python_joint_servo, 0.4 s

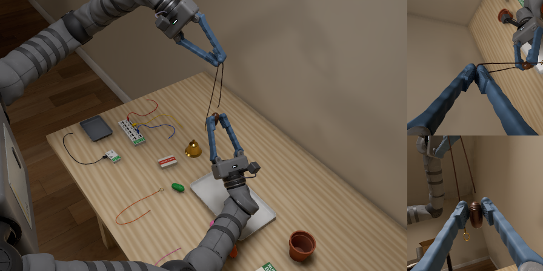R joints 58 11 -76 51 -2 83 -142, 619 100 1093, 0 78 62, 99 10 -13, 22. L joints 90 44 -53 102 -119 88 -98, 617 117 1288, 55 -58 -60, -48 36 -80, 0. Camera 231 -620 1830, 31 64 -70, 92 -39 5
right.servo_j([1.021, 0.189, -1.324, 0.893, -0.043, 1.443, -2.470])
right.gripper.move(0.022)
left.servo_j([1.572, 0.764, -0.920, 1.772, -2.080, 1.544, -1.718])
left.gripper.move(0.000)

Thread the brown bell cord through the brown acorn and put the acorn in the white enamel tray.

right.gripper.move(0.001)
